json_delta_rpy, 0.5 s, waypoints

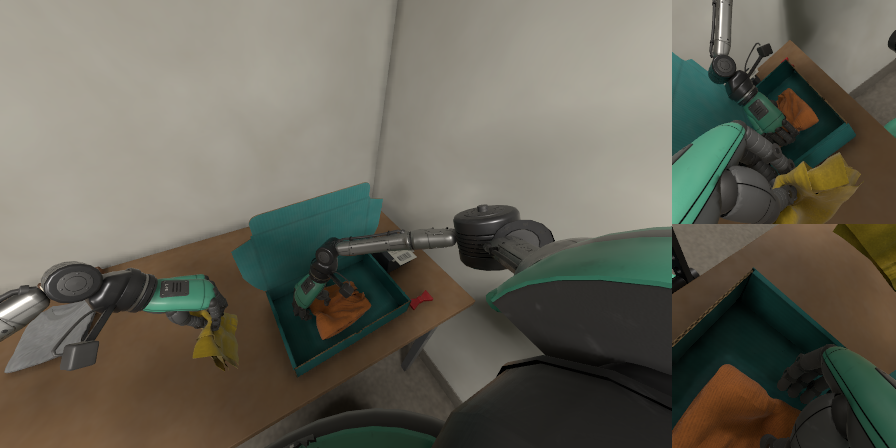R 404 -132 54, 2 -24 -97, -7 97 -24, 47, tips 15 15 124, 21 78 125, 4 78 125, -12 78 122, -28 80 109. L 375 103 237, 0 1 -100, 0 100 1, 0, tips 14 -42 124, 24 -54 126, 2 -53 126, -13 -47 122, -27 -49 110. Base. Head -26 41. Camera 78 -37 689, 67 -33 -66, -43 -90 0

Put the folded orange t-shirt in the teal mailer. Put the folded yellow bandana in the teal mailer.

{"right": {"position": {"x": -7.0, "y": -32.3, "z": 80.5}, "rotation": {"roll": 5.6, "pitch": 0.7, "yaw": -8.1}, "thumb": {"thumb_x": -0.2, "thumb_y": 0.1, "thumb_z": 0.0}, "index": {"index_x": 0.0, "index_y": -0.2, "index_z": 0.0}, "middle": {"middle_x": 0.3, "middle_y": 0.9, "middle_z": -0.1}, "ring": {"ring_x": 0.0, "ring_y": 0.2, "ring_z": 0.0}, "little": {"little_x": -0.2, "little_y": 0.4, "little_z": 0.2}}, "left": {"position": {"x": -0.1, "y": -0.1, "z": 0.1}, "thumb": {"thumb_x": 5.1, "thumb_y": -28.6, "thumb_z": -14.9}, "index": {"index_x": -4.2, "index_y": 17.0, "index_z": -7.9}, "middle": {"middle_x": 2.2, "middle_y": 10.3, "middle_z": -4.9}, "ring": {"ring_x": 0.0, "ring_y": 0.2, "ring_z": -0.1}, "little": {"little_x": 0.2, "little_y": -0.8, "little_z": 0.0}}, "base": {"forward": 0.0, "left": -0.1, "turn_left": 0.0}}
